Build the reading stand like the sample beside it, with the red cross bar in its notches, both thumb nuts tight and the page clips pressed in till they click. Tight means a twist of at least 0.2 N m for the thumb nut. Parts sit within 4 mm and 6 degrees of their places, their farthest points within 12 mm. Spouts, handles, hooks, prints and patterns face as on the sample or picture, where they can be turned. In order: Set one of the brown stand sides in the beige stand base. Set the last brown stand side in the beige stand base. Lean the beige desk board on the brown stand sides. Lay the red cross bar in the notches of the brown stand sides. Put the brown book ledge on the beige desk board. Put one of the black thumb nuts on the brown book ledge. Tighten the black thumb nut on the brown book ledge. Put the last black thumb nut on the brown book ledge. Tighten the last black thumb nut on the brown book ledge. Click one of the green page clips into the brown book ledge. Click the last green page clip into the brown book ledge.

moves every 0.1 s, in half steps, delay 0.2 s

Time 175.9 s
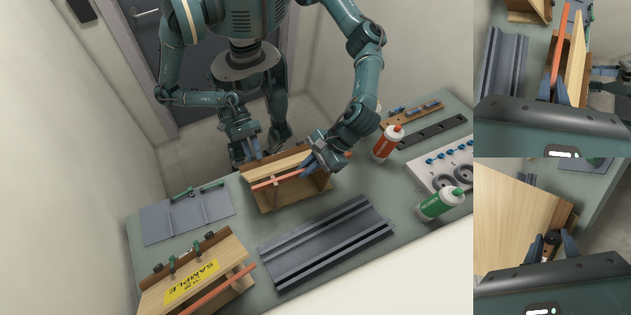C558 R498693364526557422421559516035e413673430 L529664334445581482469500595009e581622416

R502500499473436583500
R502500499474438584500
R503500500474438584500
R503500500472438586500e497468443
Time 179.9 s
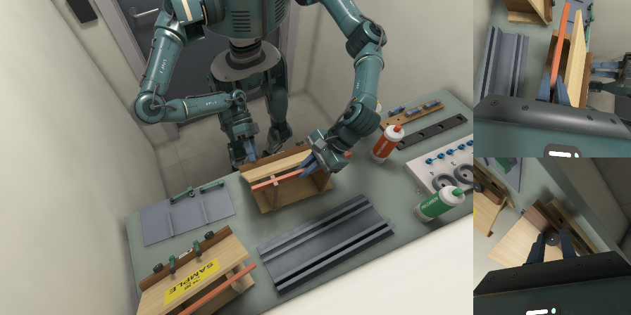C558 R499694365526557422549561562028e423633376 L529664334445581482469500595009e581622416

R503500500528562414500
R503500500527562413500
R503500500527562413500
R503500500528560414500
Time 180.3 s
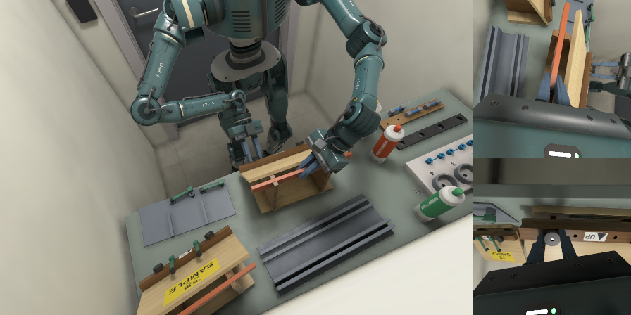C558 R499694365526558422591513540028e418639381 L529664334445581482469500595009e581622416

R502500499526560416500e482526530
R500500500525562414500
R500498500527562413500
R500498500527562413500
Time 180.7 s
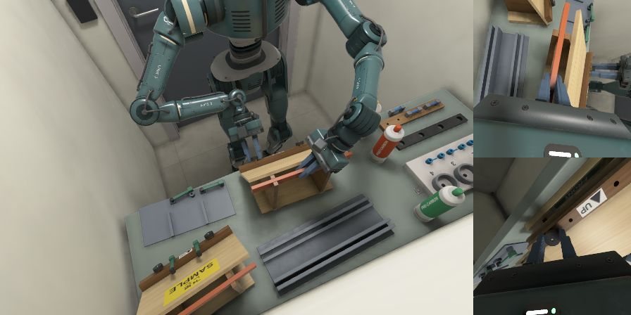C558 R499694365526558423583446487028e413647389 L529664334445581482469500595009e581622416

R500500500526562416500
R500500500526562416500e491528533
R500500500526562416500
R500500500526564416500
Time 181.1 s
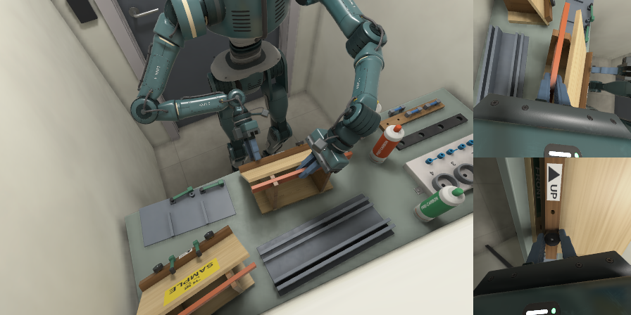C558 R499694365526558423524419447028e411654397 L529664334445581482469500595009e581622416

R500500500526564416500
R499500498526564416500
R497500500526564416500e497528544
R497500500526564416500
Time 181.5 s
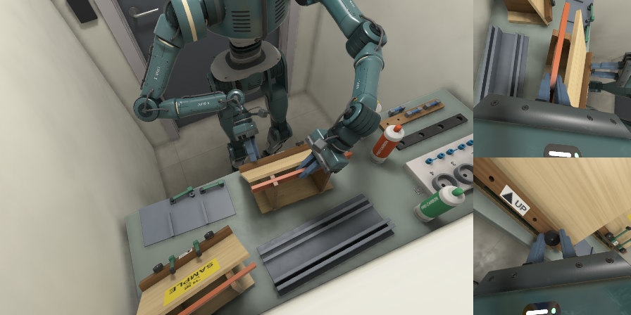C558 R499693364527558423451439437028e409660406 L529664334445581482469500595009e581622416

R497500500526564416500
R497502500527564417500
R498502501527564417500e510532559
R498502501529564416500
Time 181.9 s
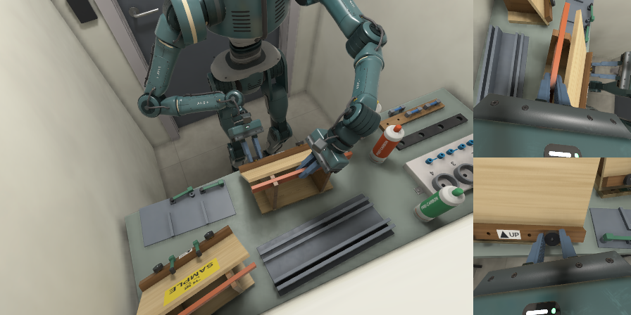C558 R498693364527558423410488459028e409664413 L529664334445581482469500595009e581622416

R498502501529564416500
R498502501529564416500e525532570
R498502501530564418500
R498502501530562418500
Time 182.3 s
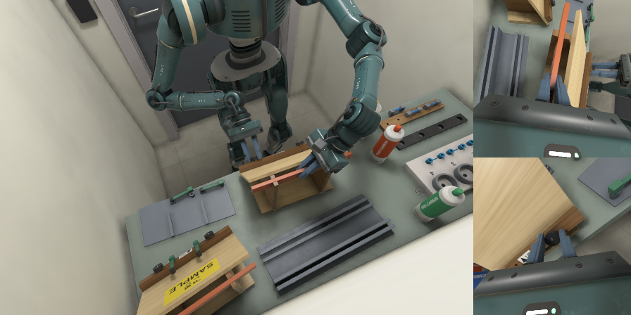C558 R498693364527557422417555511028e413673430 L529664334445581482469500595009e581622416

R498502501532562417500
R501502502530558421500e550520575
R501502502527552430500
R501502502520536452500
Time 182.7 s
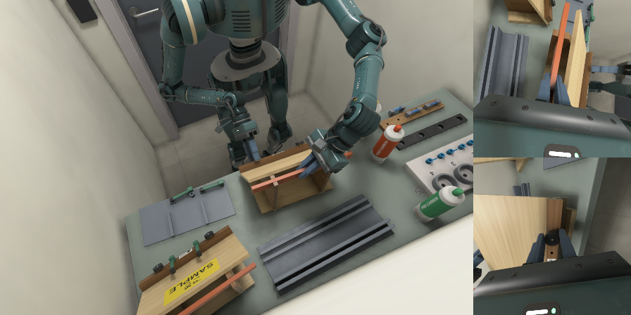C558 R497694364527556422474582550028e421678447 L529664334445581482469500595009e581622416

R501502502511518478500
hold
hold
R501502502503498500510
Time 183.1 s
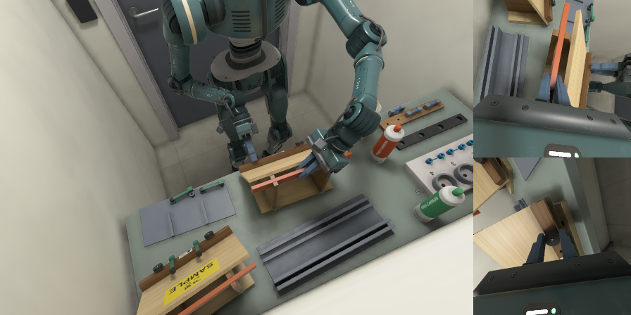C558 R497694364526556422502581559028e427679454 L529664334445581482469500595009e581622416

R501502502503498500507
R500500500
R500498497501500502500
R499498498499498506500
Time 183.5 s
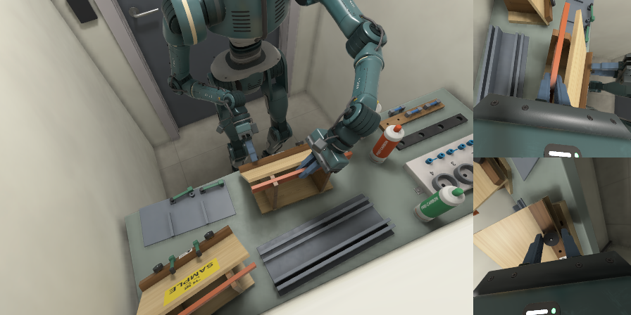C558 R497694364527557422502580560035e426679454 L529664334445581482469500595009e581622416

R500500500493482525500e479496471
R500500500484464548500
R502500499476448570500e450484425
R502500499473440583500
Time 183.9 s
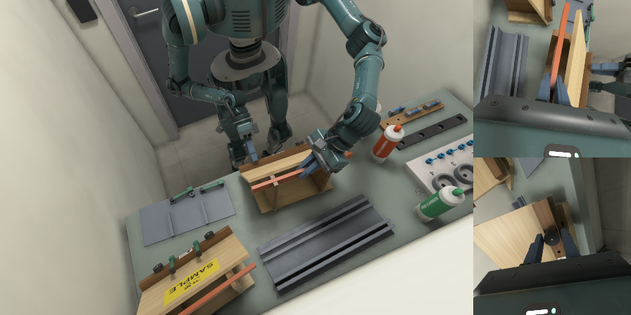C558 R497694364527557423481582554035e423678448 L529664334445581482469500595009e581622416

R502500499470436587500
R500500500473434587500e461470413
R500500500472434588500
R500500497472436588500
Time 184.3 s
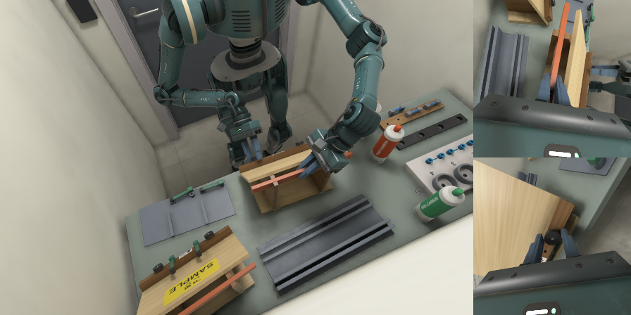C558 R498694364526557423419557515035e413673431 L529664334445581482469500595009e581622416

R502500499470436587500e484468428
R503500500473436587500
R501500502472434588500
R501500502472434588500e496464442
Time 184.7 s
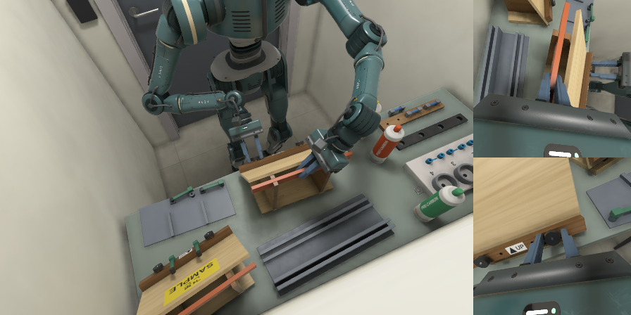C558 R498693364526557422406497466035e410667416 L529664334445581482469500595009e581622416

R500500500472436588500
R502500499472436588500
R502502499472436588500
R500502500473436587500e504468453
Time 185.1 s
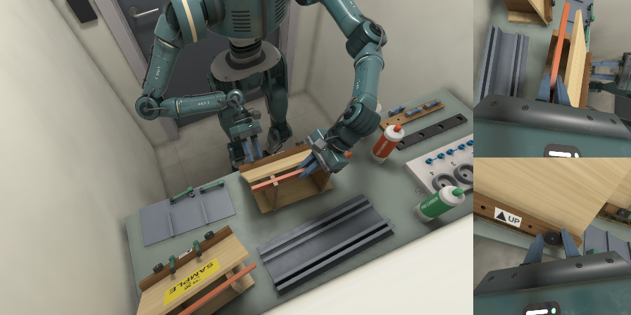C558 R499693364526557422452438438035e410660405 L529664334445581482469500595009e581622416

R500502500473436587500
R501500502472434588500
R501502502472434588500
R500502500472436588500e511466460
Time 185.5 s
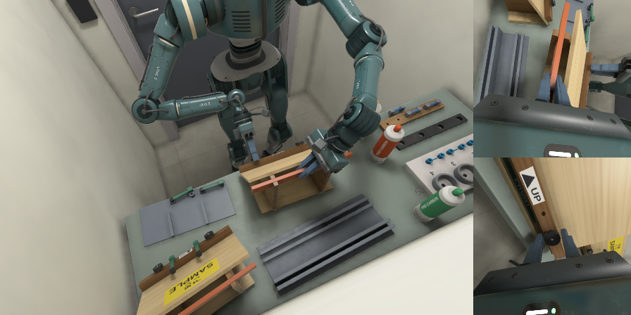C558 R499694365526557422528419449035e411653396 L529664334445581482469500595009e581622416

R499500498472436588500
R500500500472436588500
R500502500472436588500
R500502500472434588500
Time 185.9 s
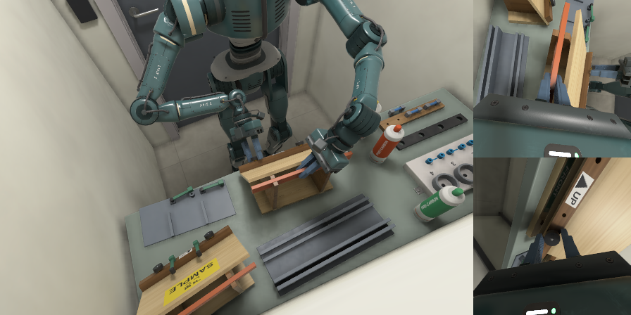C558 R499694365526557422586450492035e414647388 L529664334445581482469500595009e581622416

R499500498472434588500e522462465
R500500500472436588500
R500500500472436588500
R500500500472436588500
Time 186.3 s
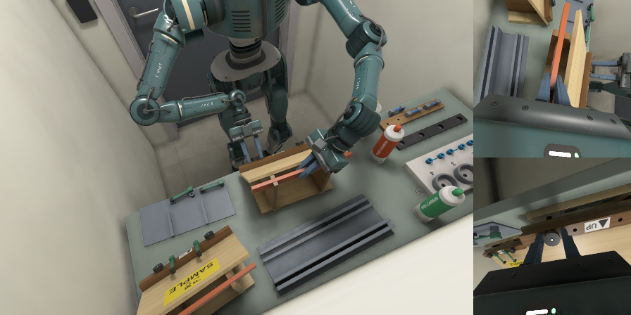C558 R499694365526557422590513540035e418639381 L529664334445581482469500595009e581622416

R499498498472436588500e533456467
R499500498473438587500
R499500498475444579500
R500500500479454564500
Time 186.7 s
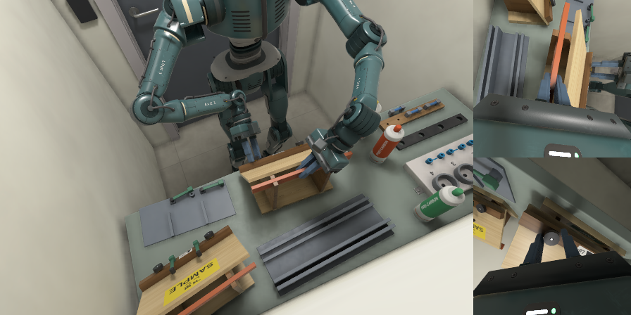C558 R499694365526557422538568563035e424631375 L529664334445581482469500595009e581622416

R500500500488472538500
hold
hold
R500500500502500499465
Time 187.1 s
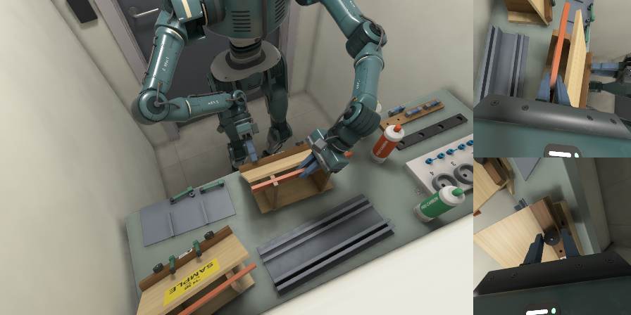C558 R499694365527557422501580560035e429626372 L529664334445581482469500595009e581622416

hold
hold
hold
R500502500502504496500
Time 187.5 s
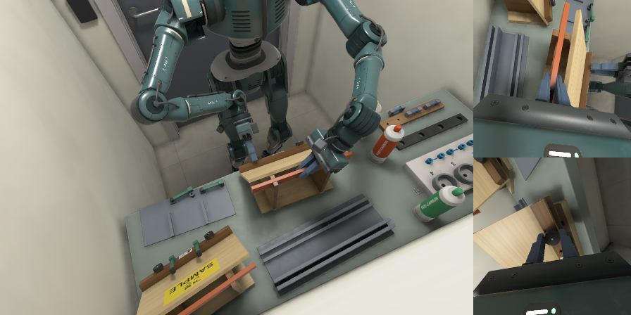C558 R499694365527557423502580560028e428626372 L529664334445581482469500595009e581622416

R500502500508518477500
R501502502516534452500
R501502502523550432500
R501502502527558420500
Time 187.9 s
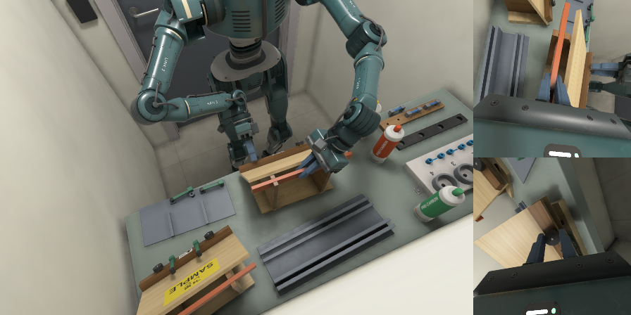C558 R499694365527557422522575563028e426629374 L529664334445581482469500595009e581622416

R501502502528560414500
R501502502528562414500e473536528
R503502500528562414500
R503502500528562414500
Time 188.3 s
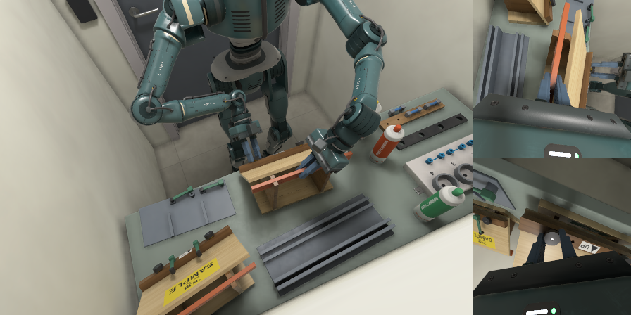C558 R499694365526557422580532550028e419637380 L529664334445581482469500595009e581622416

R503502500528562414500
R503502500528562414500
R503502500527562413500
R503502500527562413500e485528530
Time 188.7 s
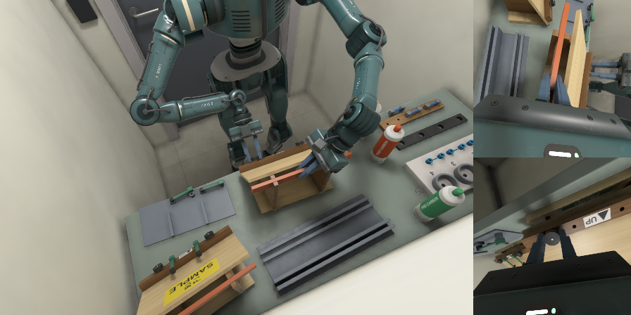C558 R499694365525558422596477515028e416643385 L529664334445581482469500595009e581622416

R503500500527562413500
R502500499527562413500
R502500499527562413500
R502500499527562413500
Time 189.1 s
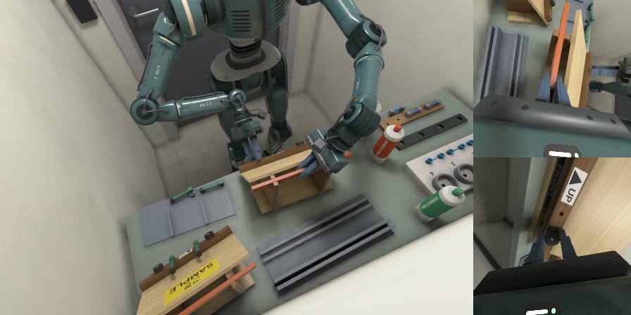C558 R499694365526558423554425462028e412651393 L529664334445581482469500595009e581622416

R502500499525562414500
R502500499526562416500e494528536
R502500499526562416500
R502500499525564414500
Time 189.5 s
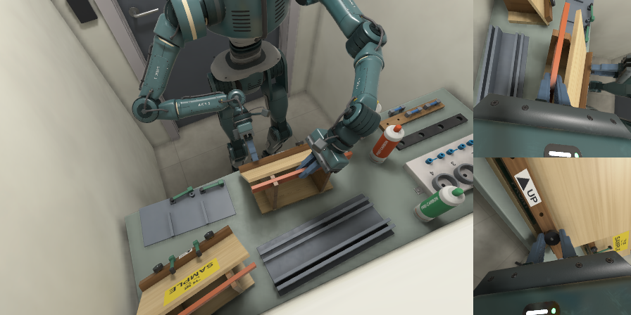C558 R499693364526558423482425437028e410657401 L529664334445581482469500595009e581622416

R500500500528564414500
R499500498528562414500e500530549
R499502498526564416500
R499502498526564416500
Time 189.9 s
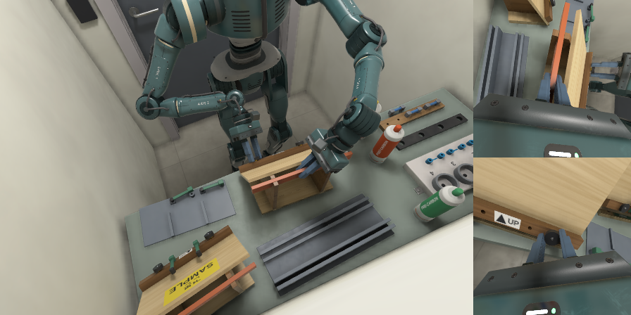C558 R499693364527558423420468449028e409663411 L529664334445581482469500595009e581622416

R499502498529562416500e509530558
R499502498529562416500
R499502498529564416500
R500502500529564416500e525530570
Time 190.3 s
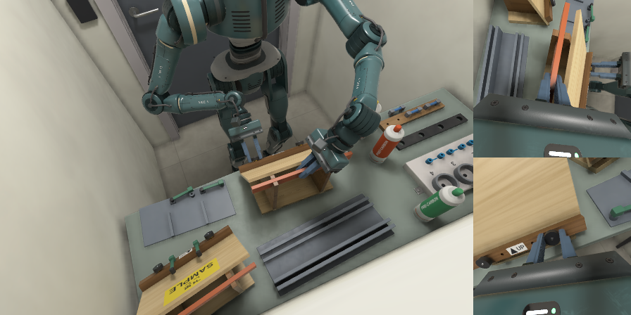C558 R498693364527557423405531490028e411670423 L529664334445581482469500595009e581622416

R500502500529564416500
R500502500529564416500
R500502500532564417500e547524582
R500502500530562418500
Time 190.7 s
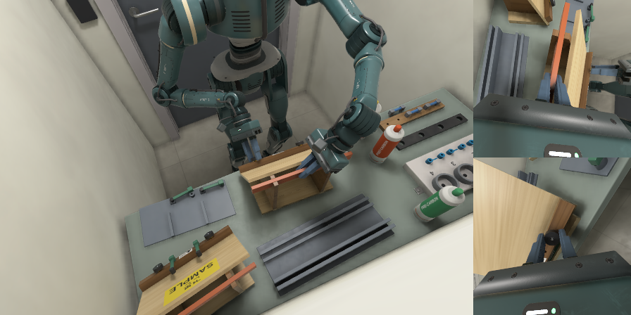C558 R498694364527557422446576536028e417676440 L529664334445581482469500595009e581622416

R500504500528556424500
R500502500524546437500e549510559
R500502500517528461500
R500502500509512481500
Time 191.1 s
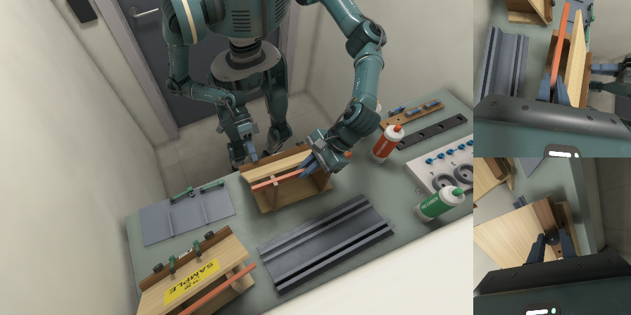C558 R497694364526556422506580560028e427679455 L529664334445581482469500595009e581622416

hold
R500502500
R500502500502504496510
R500502500502504496507
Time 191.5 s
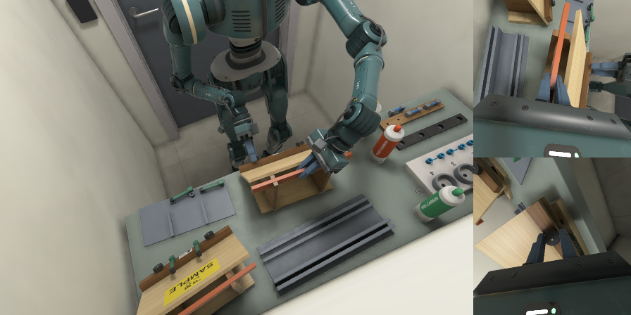C558 R497694364527557422514578561028e429679456 L529664334445581482469500595009e581622416

hold
hold
R500498503502500499500
R497492510
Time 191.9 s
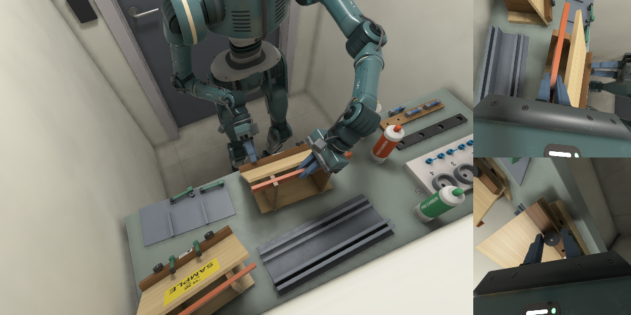C558 R497694364526557422516577562035e429679456 L529664334445581482469500595009e581622416

R493486517
R487482524
R480482524501500502493
R464488511507498507500e467492491
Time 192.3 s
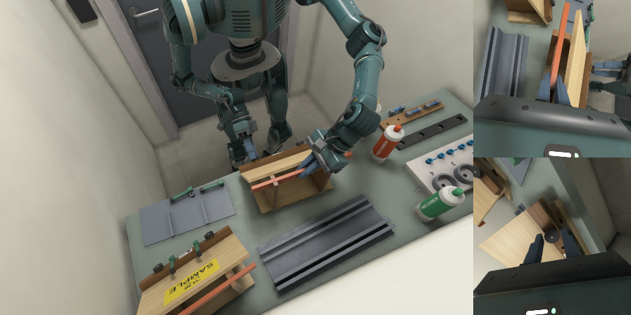C558 R496692367527558423516576562035e428678459 L529664334445581482469500595009e581622416

R449496497515494514500e454492466
R440500484521490519500e450492442
R435504477525488522500e452490431
R434504473526486523500e453486423
